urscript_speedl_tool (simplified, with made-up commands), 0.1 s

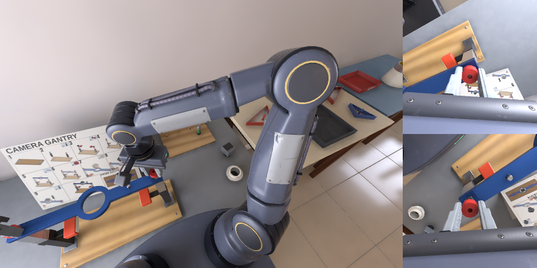R -147 467 224, 0 100 0, -99 0 10, 29. L -494 487 67, 0 100 1, -99 0 10, 27. Base. Camera 759, 0 78 63, 100 0 0

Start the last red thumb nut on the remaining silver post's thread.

right: speedl(in_tool([-0.003, -0.001, 0.018, 0.00, 0.00, 0.00]), a=5)
right: rq_move(255)
left: speedl(in_tool([0.000, 0.000, 0.000, 0.00, 0.00, 0.00]), a=5)
left: rq_move(254)
set_base([0.000, 0.000, 0.00])
